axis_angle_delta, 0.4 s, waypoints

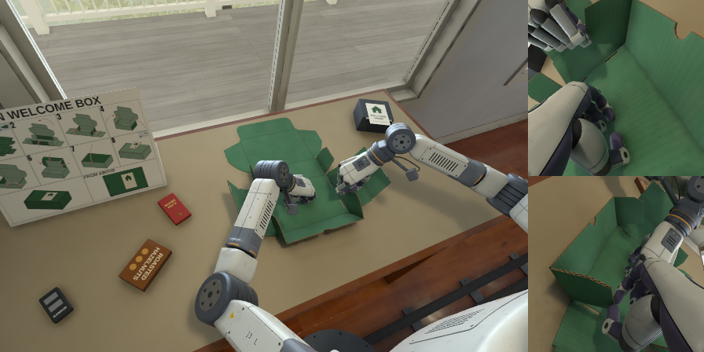R 512 -120 56, 1 0 -100, 2 100 0, 0, tips 20 35 106, 19 53 107, 6 45 63, -10 43 56, -22 42 51. L 546 17 -5, 1 -1 -100, 2 100 -1, 7, tips 17 -31 103, 18 -64 104, 6 -43 72, -9 -41 64, -21 -40 58. Base. Camera 179 353 775, 52 -28 -80, -37 -92 9

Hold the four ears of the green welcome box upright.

right position: 1.7 -0.2 4.4; rotation: 0.08 0.37 -0.93 0.5; gripper: 1.5; thumb: -0.2 -0.9 0.1; index: -0.2 1.5 0.1; middle: 0.0 -0.1 0.9; ring: 0.0 -0.2 0.5; little: 0.1 -0.2 0.7
left position: -0.2 0.4 -1.5; rotation: 0.89 0.44 -0.11 1.3; gripper: 1.2; thumb: 0.0 0.5 0.3; index: -0.1 -0.2 0.4; middle: 0.0 0.0 0.0; ring: 0.0 0.0 -0.1; little: -0.1 0.0 -0.1
base: 0.0 0.0 0.0
